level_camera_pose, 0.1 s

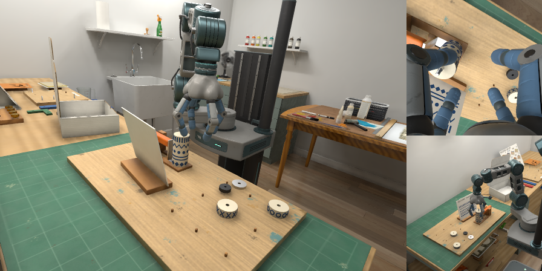R 10 220 644, -1 100 0, 46 1 -89, 74, tips 0 -47 157, 46 0 157, 0 46 158, -46 0 157. Base. Camera 374, 3 34 94, 100 -10 0
R503555411499600500546501411074t500500500i500500500m500500500r500500500 B500500500

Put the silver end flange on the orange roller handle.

R515560405499600500563501422074
